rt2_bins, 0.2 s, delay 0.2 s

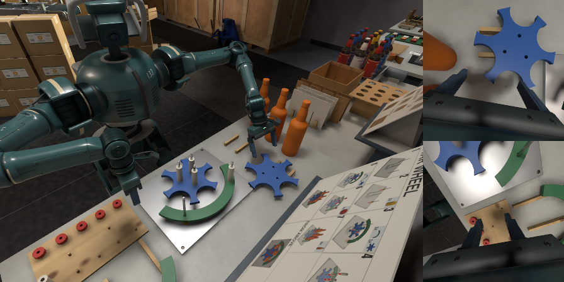R 330 -206 146, 0 1 -100, 97 -25 0, 48. L 490 341 63, 41 -4 -91, -26 -96 -7, 110. Base. Camera 765 -373 724, -48 59 -65, 76 65 3

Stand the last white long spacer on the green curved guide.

0 128 92 126 128 129 121 144 128 128 128 128 128 128 0 128 128 128
